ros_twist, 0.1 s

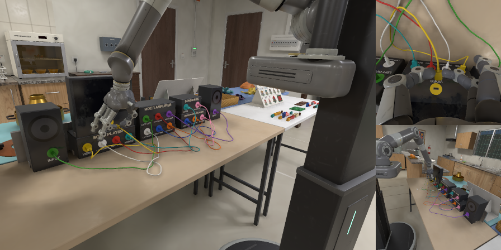R 517 490 134, 23 8 -97, -32 95 0, 13, tips 0 -19 158, 30 92 178, 0 17 161, -30 91 178. Base. Camera -344 649 437, 82 -47 -32, -49 -87 4

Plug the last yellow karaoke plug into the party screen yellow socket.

twist: {linear: {x: 0.030, y: 0.004, z: -0.006}, angular: {x: 0.00, y: 0.00, z: 0.00}}
gripper: {position: 0.000}
thumb: {thumb_x: 0.000, thumb_y: 0.000, thumb_z: 0.000}
index: {index_x: 0.000, index_y: 0.000, index_z: 0.000}
middle: {middle_x: 0.000, middle_y: 0.000, middle_z: 0.000}
ring: {ring_x: 0.000, ring_y: 0.000, ring_z: 0.000}
cmd_vel: {linear: {x: 0.000, y: 0.000}, angular: {z: 0.00}}
